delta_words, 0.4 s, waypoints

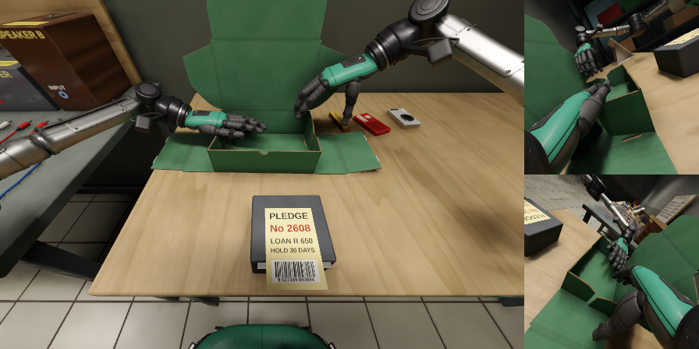R 146 232 381, -15 99 -1, -99 -15 2, 96, tips 15 -12 123, 21 106 124, 4 107 125, -13 107 122, -28 104 102. L -81 321 359, 45 88 -16, -89 44 -11, 29, tips 55 -104 74, 27 -143 97, 4 -153 102, -18 -145 98, -40 -123 86. Base. Head 0 30. Camera 333, 0 76 65, 100 0 0

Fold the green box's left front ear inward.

R left 1 down 2 away 3 tipaway 0t500500500i499500500m500500500r500500500l500500500 L left 2 down 21 near 3 tipnear 2 tipright 1 open 1t502501500i500500500m500500500r500500500l501500500 B500500500
